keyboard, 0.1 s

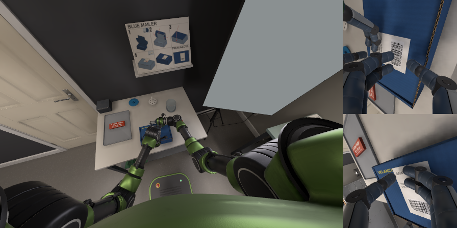R -154 866 439, -64 77 8, 76 64 -8, 11, tips 0 -15 145, 12 13 146, -12 14 146. L -124 856 339, -14 82 56, 19 57 -80, 20, tips 0 19 145, 12 -18 146, -12 -17 146. Base. Camera 973, 0 84 54, 100 0 0

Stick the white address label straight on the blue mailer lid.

R> z9 L> a2 r6 s5 i1 thumb 0 2 0 index 0 -2 0 middle 0 -2 0
